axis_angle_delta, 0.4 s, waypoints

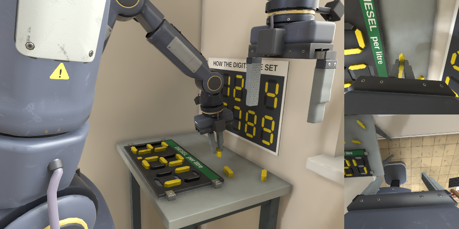R 422 -170 277, 0 0 -100, 0 -100 0, 110. L 557 165 58, 20 3 -98, 97 -17 19, 13. Base. Camera 102 -439 360, 42 87 -25, 90 -44 0

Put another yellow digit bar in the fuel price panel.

right position: 0.0 0.0 0.0; rotation: -0.20 -0.98 0.00 0.1
left position: -10.5 -2.3 -0.4; rotation: 0.05 0.62 0.78 8.1; gripper: 0.0
base: 0.0 0.0 0.0
